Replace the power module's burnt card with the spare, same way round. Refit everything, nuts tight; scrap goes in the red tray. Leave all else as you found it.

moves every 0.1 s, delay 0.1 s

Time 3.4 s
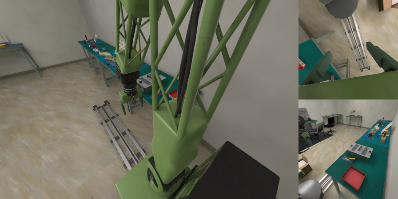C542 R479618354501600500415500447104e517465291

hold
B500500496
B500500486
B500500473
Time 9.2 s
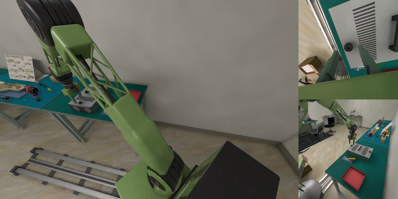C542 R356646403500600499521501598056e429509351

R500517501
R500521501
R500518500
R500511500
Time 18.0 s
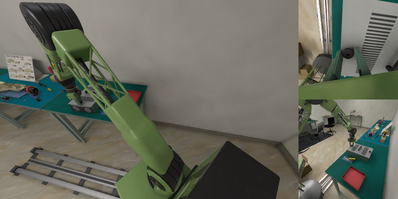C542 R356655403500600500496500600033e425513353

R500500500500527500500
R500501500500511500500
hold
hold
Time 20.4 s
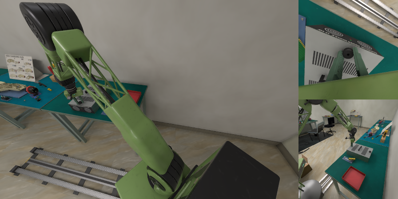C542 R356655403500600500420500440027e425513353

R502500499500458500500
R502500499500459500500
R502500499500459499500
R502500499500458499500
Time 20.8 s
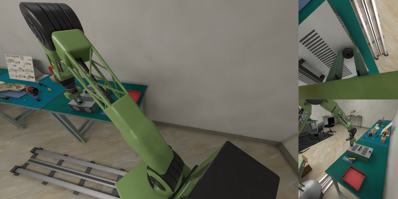C542 R356655403500600500469500405027e425513353

R502500500500458499500
R502500500501459499500
R502500500501459499500
R502500500501458500500
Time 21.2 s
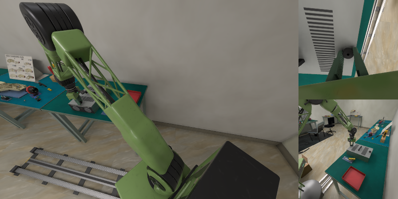C542 R356655403500600500531500405027e425513353

R502500501501458500500
R502500501501459500500
R502500501501459500500
R502500501501458500500
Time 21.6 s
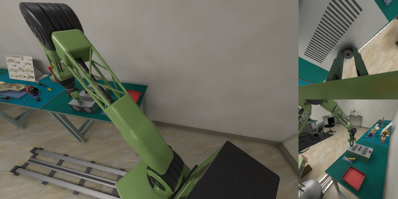C542 R356655403500600499575500434027e425513353

R502500501501458500500
R501500501501459500500
R501500501501459500500
R501500502501459500500
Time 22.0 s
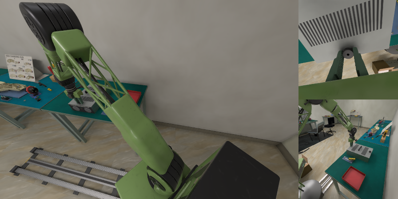C542 R356655403500600499600500498027e425513353

R501500502501458500500
R501500502501460500510
R501500501501474500506
hold
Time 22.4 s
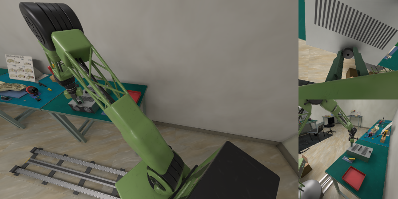C542 R356655403501600500587500549033e425513353

hold
R499500501500502500500
R500500501500515500500
R500500500500532500500
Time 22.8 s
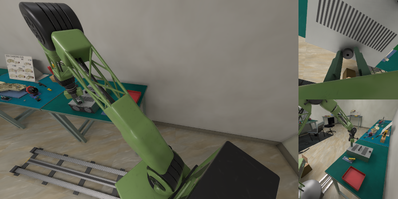C542 R356655403501600500591499542033e425513353

R500500500500540501500
R500500500500541501500
R500500500500541500500
R500500500500542500500
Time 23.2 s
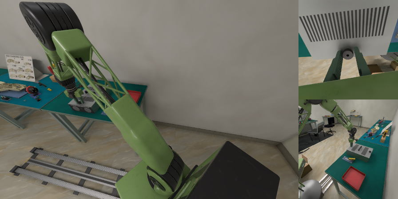C542 R356655403500600500600500491033e425513353

R500500500500542500500
R500500500500541500500
R500500500500541500500
R500500500500542500500
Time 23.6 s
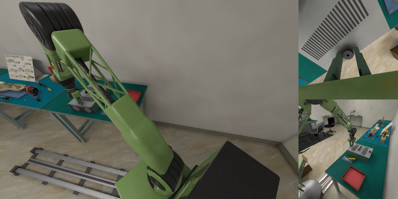C542 R356655403500600500570500429033e425513353

R500500500500542500500
R500500500500541500500
R500500500500541500500
R500500500500541500500
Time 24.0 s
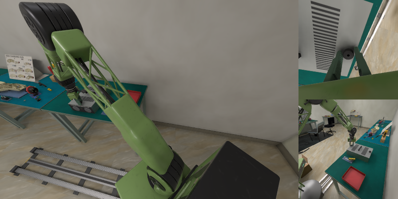C542 R356655403500600500523500403033e425513353

R500500500500542501500
R500500500500542501500
R500500500500541500500
R500501500499541500500
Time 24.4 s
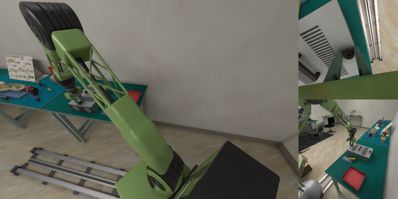C542 R356655403500600501455501411033e425513353

R500500500500541500500
R500499500500542500500
R499500499500542500500
R500500500500541500500
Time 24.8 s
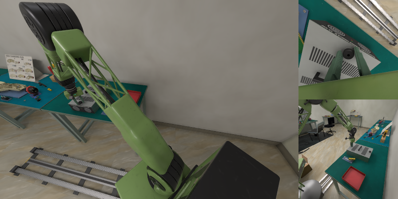C542 R356655403500600500411500454033e425513353

R500500500500541500500
R500500500500542501500
R500500500500542501500
R500500500500541500500
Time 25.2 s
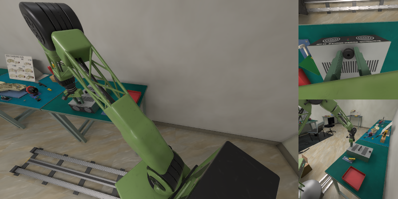C542 R356655403500600500401500514033e425513353

R500500500500541500500
R500500500500541500500
R500500500500541500500
R500500500500542500500
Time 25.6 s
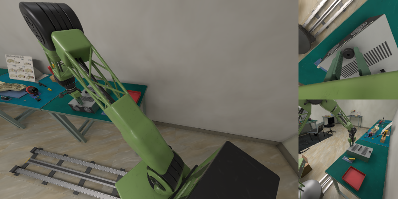C542 R356655403500600500427500568033e425513353

R500500500500542500500
R500500500500541500500
R500501500500541500500
R500500500500542500500
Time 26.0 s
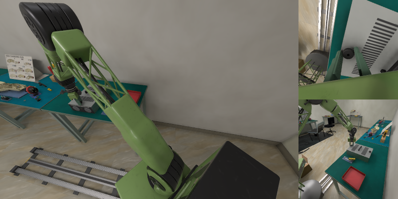C542 R356655403500600500480500598033e425513353

R500499500500540500490
R500500500500527500500
R500500500500511500500
hold
